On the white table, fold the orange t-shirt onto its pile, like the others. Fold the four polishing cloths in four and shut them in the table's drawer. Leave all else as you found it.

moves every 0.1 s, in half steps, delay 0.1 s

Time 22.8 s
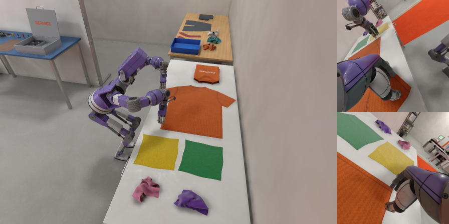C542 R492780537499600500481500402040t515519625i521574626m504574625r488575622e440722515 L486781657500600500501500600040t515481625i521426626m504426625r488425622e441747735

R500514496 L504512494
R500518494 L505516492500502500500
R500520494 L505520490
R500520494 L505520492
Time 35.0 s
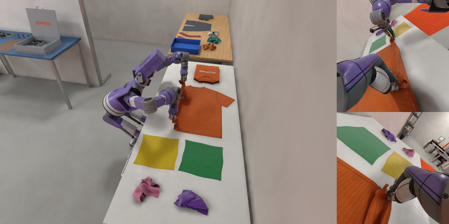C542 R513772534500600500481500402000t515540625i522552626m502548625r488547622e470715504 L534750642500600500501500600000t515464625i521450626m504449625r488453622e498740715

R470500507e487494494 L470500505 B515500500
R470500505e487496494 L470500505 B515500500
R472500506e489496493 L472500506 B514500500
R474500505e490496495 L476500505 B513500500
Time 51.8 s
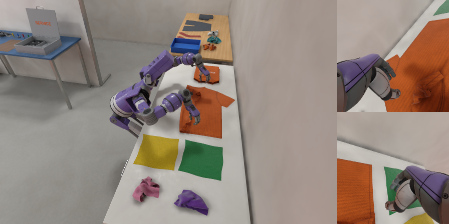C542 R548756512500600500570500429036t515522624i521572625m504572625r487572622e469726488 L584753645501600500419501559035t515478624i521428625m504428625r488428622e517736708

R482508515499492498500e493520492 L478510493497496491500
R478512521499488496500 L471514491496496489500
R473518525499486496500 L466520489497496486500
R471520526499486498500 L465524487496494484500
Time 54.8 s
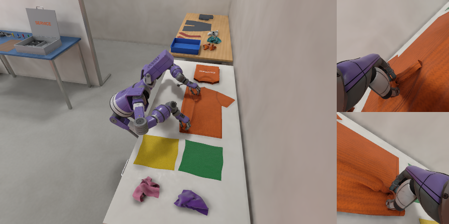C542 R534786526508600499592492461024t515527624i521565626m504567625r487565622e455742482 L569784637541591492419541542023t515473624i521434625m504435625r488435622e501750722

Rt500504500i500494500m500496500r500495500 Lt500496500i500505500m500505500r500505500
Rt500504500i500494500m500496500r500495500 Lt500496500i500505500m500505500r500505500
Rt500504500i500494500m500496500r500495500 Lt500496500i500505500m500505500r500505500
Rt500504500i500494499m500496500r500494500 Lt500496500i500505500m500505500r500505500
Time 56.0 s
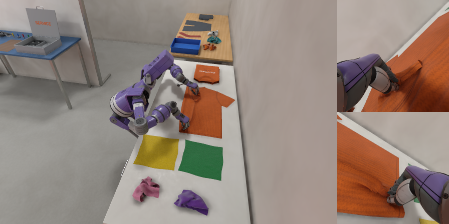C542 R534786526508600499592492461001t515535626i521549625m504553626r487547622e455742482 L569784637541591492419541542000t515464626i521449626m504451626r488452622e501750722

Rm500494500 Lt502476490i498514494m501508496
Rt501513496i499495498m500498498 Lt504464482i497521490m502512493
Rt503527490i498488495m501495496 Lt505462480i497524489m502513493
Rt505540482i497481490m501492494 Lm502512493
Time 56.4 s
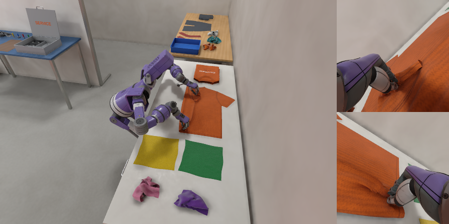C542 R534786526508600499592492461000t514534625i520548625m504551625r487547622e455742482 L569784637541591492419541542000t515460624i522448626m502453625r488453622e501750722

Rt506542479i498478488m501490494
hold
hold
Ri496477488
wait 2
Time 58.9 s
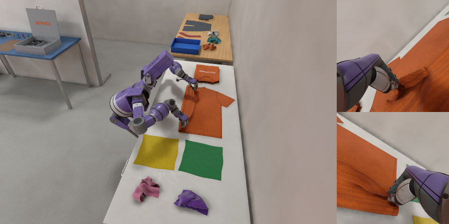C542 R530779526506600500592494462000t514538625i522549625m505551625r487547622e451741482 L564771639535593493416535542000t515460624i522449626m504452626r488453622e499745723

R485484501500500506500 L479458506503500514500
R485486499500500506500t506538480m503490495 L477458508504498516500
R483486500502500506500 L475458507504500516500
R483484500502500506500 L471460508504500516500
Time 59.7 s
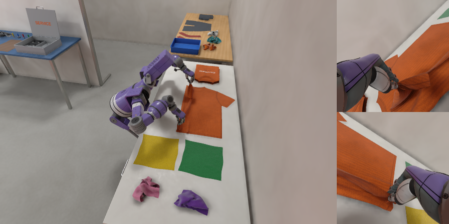C542 R523773526498600501592502462000t513540625i522549625m503551625r487547622e449739482 L552754643515599497411515543000t515460624i522449626m504452626r488453622e500737721

R479490501502500506500 L465466509504500516500
R482494502502500506500 L467470508503500514500
R485494501500500506500 L471474508502500512500
R489496500 L477482506502500510500
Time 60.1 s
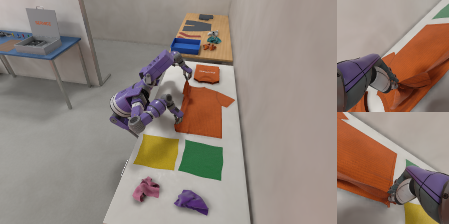C542 R519771527494600502592506462000t513540625i522550625m502550625r487547622e448738481 L544746645505600499410505544000t515460624i522449626m504452626r488453622e501734720

R492498501501500504500 L484488504501500508500
L492494503
L498498501
R500500500
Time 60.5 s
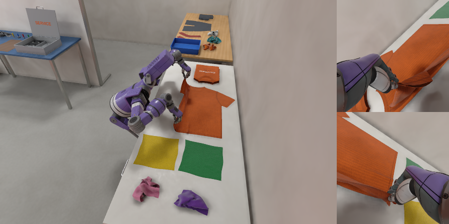C542 R517770527491600502592509462000t513540625i522550625m502550625r487547622e448738481 L541744646500600500410500543000t515460624i522449626m504452626r488453622e501733720

hold
hold
hold
hold
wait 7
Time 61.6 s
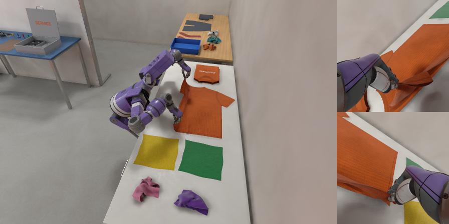C542 R517770527491600502592509462000t513540625i522550625m502550625r487547622e448738481 L541744645500600500410500544000t514459624i522450626m504451626r488453622e502733720

hold
hold
hold
hold
hold
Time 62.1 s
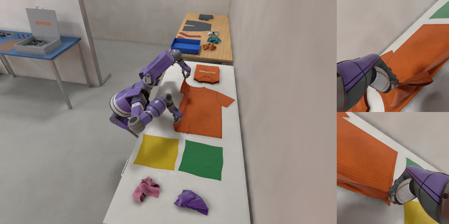C542 R517770527491600502592509462000t513540625i522550625m502550625r487547622e448738481 L541744645500600500410500543000t514459624i522450626m504451626r488453622e502733720

hold
hold
hold
hold
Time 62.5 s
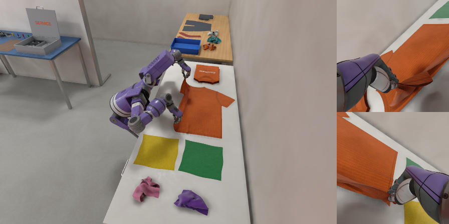C542 R517770527491600502592509462000t513540625i522550625m502550625r487547622e448738481 L541744645500600500410500544000t514459624i522450626m504451626r488453622e502733720

hold
hold
hold
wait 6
R496502500 L496496501
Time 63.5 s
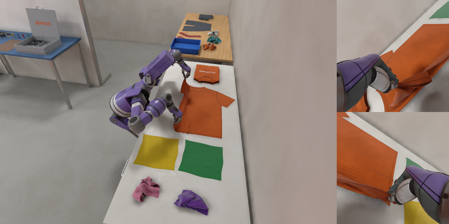C542 R517770527491600502592509462000t513540625i522550625m502550625r487547622e448738481 L541744645500600500410500544000t514458624i522450626m504451626r488453622e502733720

R492502501501502502500 L492492503501500502500
R487506500501502508500 L484486504502500506500
R483508500502500510500 L479482506501500508500
R480510499502500512500 L475482507501500508500
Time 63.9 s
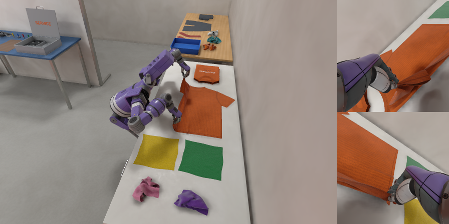C542 R514772527487599503591513461000t513540625i522550625m502550625r487547622e447738481 L538742646497600501410497544000t514458624i522450626m504451626r488453622e502732719

R478508499502500512500 L473480508501500508500
R479508501500500513500 L475480507503500508500
R479510501500500513500 L476480509503500508500
R479510501502500512500 L476480509501500508500
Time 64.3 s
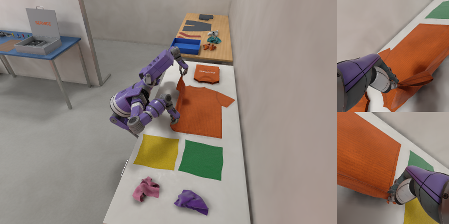C542 R510773527478597504590522461000t513540624i522550625m502550625r487547622e447739481 L532738648491600502410491543000t514458624i523450626m504451626r488453622e502730719

R479508501502500512500 L477480506501500508500
R485506499502500510500 L482484504502500506500
R491506499 L488492502502500506500
L494496502
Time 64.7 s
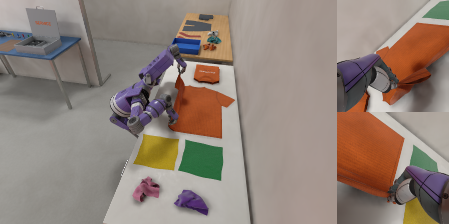C542 R506775527472596505588528462000t513540624i522550626m502551625r487547622e446739481 L528734649487599503411487543000t514458624i523450626m504451626r488453622e502728718

R498500501
hold
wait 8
L502502499
R504504499501500502500 L506508498501500502500
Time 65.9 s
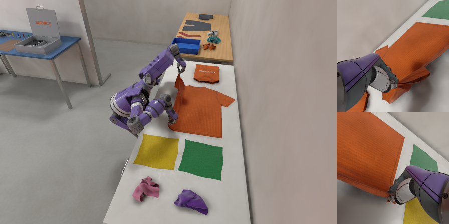C542 R506775527472596505588528462000t513540624i522550626m502551625r487547622e446739481 L528734649486599503411486543000t514458624i523450626m504451626r488453622e502728718

R508508499501500504500 L509514497501500504500
R515512499502500506500 L518524496500500506500
R518514498501500508500 L527532492501500508500
R520516497502500510500 L535534491502500510500
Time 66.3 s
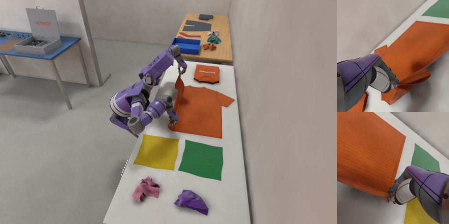C542 R508777527469595506587531462000t513540624i522550626m502551625r487547622e449739481 L531738649483598503411483543000t514458624i523450626m504451626r488453622e504730718

R519514495502500510500 L539536490502500512500
R518510496502500510500 L543532490502500512500
R516506496502500510500 L548526491503500514500
R516506496503502509500 L553522489503500514500
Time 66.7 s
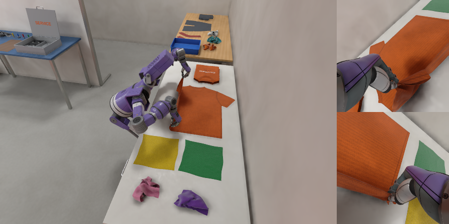C542 R511779526461592507584538463000t513540624i522550626m502551625r487547622e454739482 L539745647474596505413474543000t514458624i523450626m504451626r488453622e509732714

R513504495503500508500 L555520488503500514500e532496471
R511502496501500508500 L555518488503500514500e533496469
R511502496501500508500 L555518488503500514500e534498466
R512504498502500510500 L555522488503500514500e533500467
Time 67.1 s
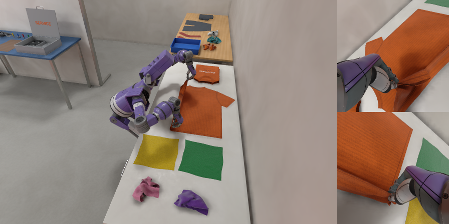C542 R514780525455589509582544463000t513540624i522550626m502551625r487547622e458738483 L550749644463593507417464542000t514458624i523450626m504451626r488453622e517731707

R511504496502500510500 L552522490503500514500
R512504498502500510500 L550526490503500514500
R512506498502500510500 L546532492503500514500
R512506498502500510500 L544536492503500514500
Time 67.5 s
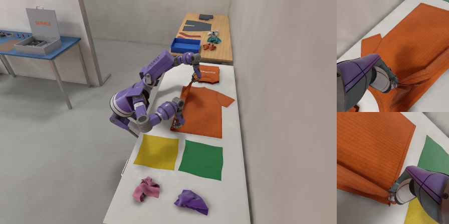C542 R516781525449585510578551464000t513540624i522550626m502551625r487547622e462738484 L561754642453588509422454541000t513458623i523450626m504451626r488453622e523732700

R510506498502500510500 L544540492502500512500
R510506498502500510500 L541544491502500512500
R510506498502500510500 L538546493503500514500
R510508498502500510500 L534546494503500514500
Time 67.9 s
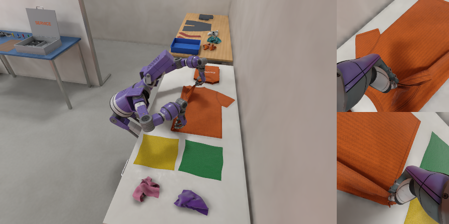C542 R518782524442581511574557464000t513540624i522550626m502551625r487547622e467738485 L570763640444582511427445541000t513458623i523450626m504451627r488453622e529735692

R510508498502500510500 L530546495502500512500
R509508497503500508500 L528550494504500511500
R508508497503500508500 L526550495504500511500
R506508498501500508500 L519548495502500512500e511512472
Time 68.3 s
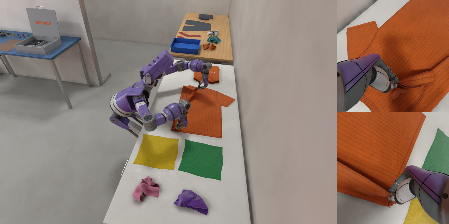C542 R520783524437577513570563465000t513541624i522550626m502551625r487547622e470738486 L576773639436576513433437539000t513458623i523450626m504450627r488453622e533739685

R506506500501500508500 L514542497502500510500
R504504500500500506500 L510534498
R502504499 L508524499501500504500
Lm502514492
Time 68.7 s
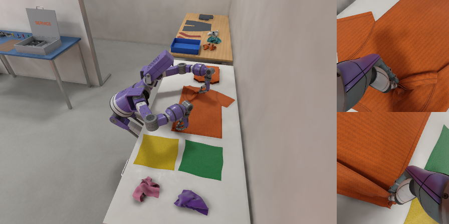C542 R521784524433573513566567466000t513541624i522550626m502551625r487547622e473738487 L579781639431572513437433539000t513458623i523450626m504450627r488453622e535742680

hold
hold
L500500500
R502500499501500502500
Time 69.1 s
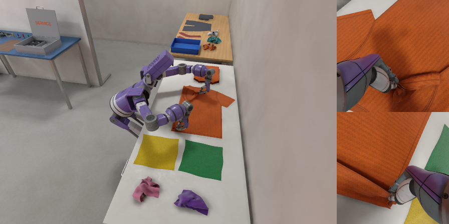C542 R521785524433573513566566466000t513541624i522550626m502551625r487547622e472739487 L579782639431571513438432538000t513458623i522450626m502451627r488453622e535742680

hold
hold
R502500499 L502502499
R508500497 L504502499
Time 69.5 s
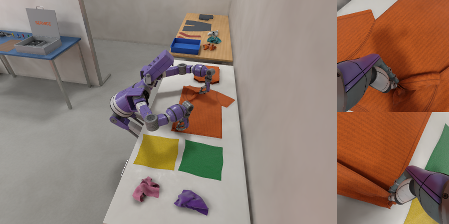C542 R521785524433573513566567466000t513541624i522550626m502551625r487547622e473739487 L579782639431571513438432538000t513457623i522450626m502451627r488453622e535742680

R514500497501500502500 L506504498
R516500496 L508506499
R516502496501498502500 L508506499
R518502496501498502500 L508506499
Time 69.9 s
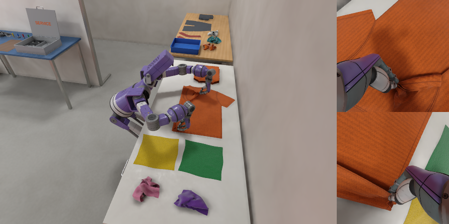C542 R524785523432572513565568467000t513541624i522550626m502551625r487547622e475739488 L581783638431571513438432538000t513457623i522450626m502451627r488453622e536742678

R518500496501500504500 L508506499
R513500495 L508506497
R509500497
L502502499
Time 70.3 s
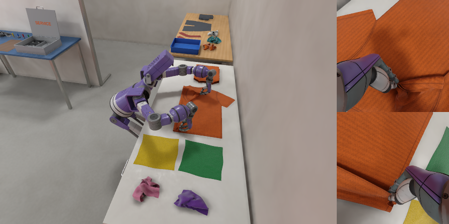C542 R527785522431571514564569467000t513541624i522550626m502551625r487547622e478739490 L582784638431571513438432538000t513457623i522450626m502451627r488453622e536743676

hold
hold
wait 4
Rt506533483i496480490m502491495r500502500 Lt506471485i496519491m503511494r500498500
Rt504515493i498497498m501501498r500508500 Lt504488494i498502498m501499497r499492500
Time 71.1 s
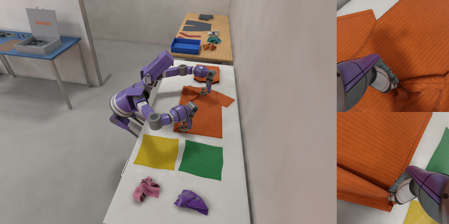C542 R528785522431571514564569467000t513541624i522550626m502551625r487547622e478739490 L582784638431571514438432538000t513457623i523450626m504450627r488453622e536743676

Rt502494499i499510500m501512500r499517500 Lt502508500i499490500m500485501r499483500
Rt502486500i499515500m501512499r500514500 Lt501516501i499485500m498487499r500485500
Rt502482501i499519500m502514500r501508499 Lt501520502i498483500m499486499r501492499
Rt500487501i499511499r501507500 Lt500513501i499490499m500493498r501493500
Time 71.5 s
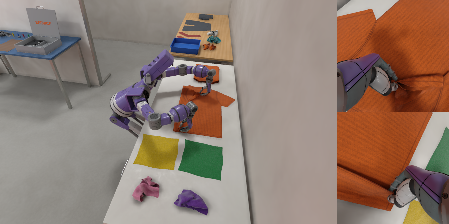C542 R528785522431571514564569467018t515531624i521564626m503563624r487562622e478739490 L582784638431571513438432538019t515470624i522436626m504436626r487437621e536743676

Rt500496500i500503499m501504501 Lt500504500i499497499
Ri500498500m500500501 Lm500500499
Rt500501500 Li500501500m500501500
hold
Ri500499500
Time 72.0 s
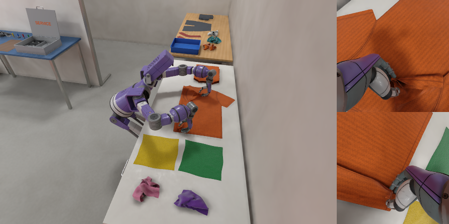C542 R528785522431571514564569467026t515527624i521567626m504567625r488567622e478739490 L582784638431571513438432538026t515474624i521433625m504433625r488433622e536743676

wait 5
R508494499499500498500 L508492499499500498500
R518488498498500494500 L518486498498500494500
R530480493496500489500 L528478494498500490500
R538472493496500484500 L536472493497498486500
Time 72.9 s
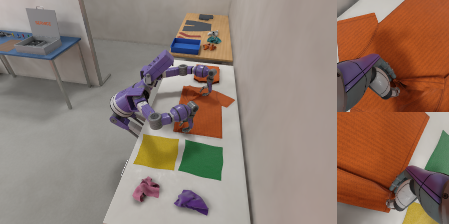C542 R531782521434574513567566466026t515527624i521567626m504567625r488567622e480738490 L586782638434574513435435539026t515474624i521433625m504433625r488433622e537741674

R544468492498498482500 L538466493497498480500
R546468492496498478500e506480504 L535468496498498477500
R546470492495498476500 L533468496498496477500
R543472490496496478500 L528470496496494478500
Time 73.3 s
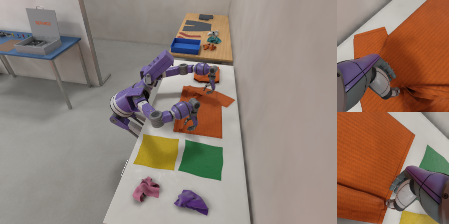C542 R541776519445583510576554465026t515527624i521567626m504567625r488567622e481734492 L594775636445583510425446538026t515474624i521433625m504433625r488433622e537737672

R543474490498496477500 L526470497496494478500
R543474490497496475500 L527472499497494475500
R541474491497496475500 L525472497497494475500
R539476490496496478500 L523474498498494477500
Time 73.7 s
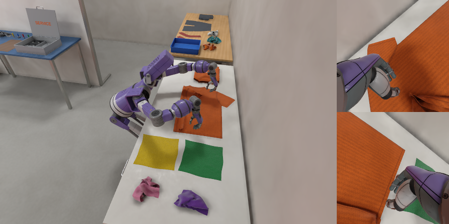C542 R551771517460591507586540467026t515527624i521567626m504567625r488567622e482733493 L600769635460592506415461536025t515474624i521433625m504433625r488433622e536735675

R536478489496496478500 L521476499498494477500
R536480489497496475500 L520476497498494477500e487488524
R534482489497496475500 L516478498498494477500
R533482490498496477500 L513480500498494477500
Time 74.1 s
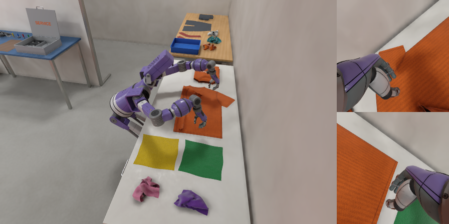C542 R560766515476597503592524469026t515527624i521567626m504567625r488567622e481732492 L605764635476597503409476533025t515474624i521433625m504433625r488433622e534732680

R531484491498496477500 L511482502497494475500
R527488492496496478500 L509484501496494478500
R524492491496496478500 L505488502497494480500
R521494492498498482500 L503492503498496482500
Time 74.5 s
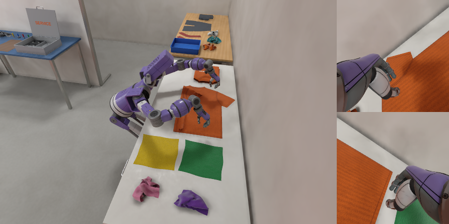C542 R566764513492600501596508472026t515527624i521567626m504567625r488567622e479733491 L607761635492600500405492529025t515474624i521433625m504433625r488433622e532733686

R515496494499498485500 L501496502499498485500
R509496497498498490500 L500498500499498492500
L500498500499498496500
hold
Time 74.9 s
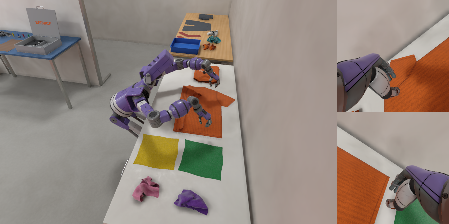C542 R569763512500600499596500473026t515527624i521567626m504567625r488567622e478734490 L608760635500600499404500527025t515474624i521433625m504433625r488433622e530734689

hold
hold
B501502495
B505506481
B510511463
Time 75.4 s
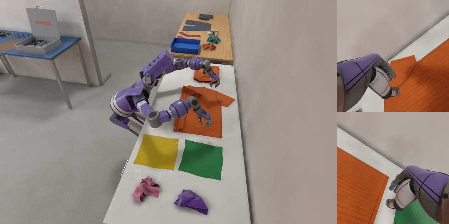C542 R567763509500600500596500470026t515527624i521567626m504567625r488567622e476734490 L609760632500600499404500529025t515474624i521433625m504433625r488433622e533734688

B514515450
B515515448
B513513456
B508508473
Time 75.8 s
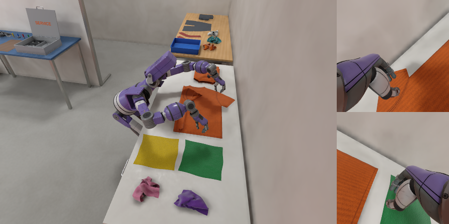C542 R559763495499600500590500457026t515527624i521567626m504567625r488567622e466734489 L617760611499600499409500542025t515474624i521433625m504433625r488433622e550734677

hold
hold
hold
hold
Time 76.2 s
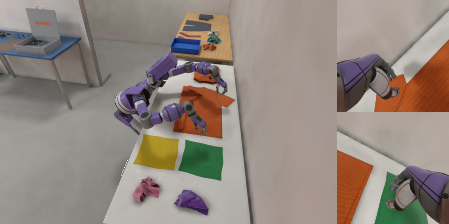C542 R557763494499600500590500456026t515527624i521567626m504567625r488567622e464734489 L618760608499600499410500544025t515474624i521433625m504433625r488433622e551734675

hold
hold
hold
R510500503t500498500i500502500m500502500r500502500 L505502502t500502500i500498500m500497500r500498500
R521500505 L510502505
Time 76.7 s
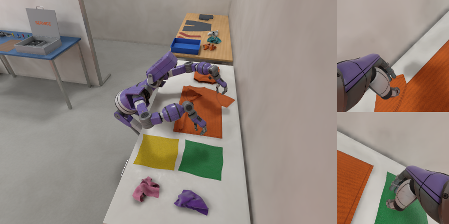C542 R558763494499600500590500456026t515526624i521567626m504567625r488568622e465734489 L618760608499600499410500544026t515474624i521432625m504433625r488432622e551734675

R532502507500498500500i500502500r500502500 L516504509500498500500r500498500
R540504509499498498500 L521508509499498498500
R549508512499498498500 L526512512499498498500
R554510512499498498500 L528514513499498498500
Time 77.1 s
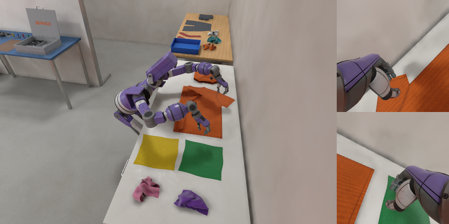C542 R567764496500600500590500457029t515525624i521569626m504569625r488570622e473734492 L623762610500600499410500543030t515476624i521431625m504431625r488430622e552735674

R554514514499498498500 L530518512501496497500
R552516515499498498500 L529520510
R550518514499498498500 L529522509499498498500
R550520514499498498500 L529524510499498498500
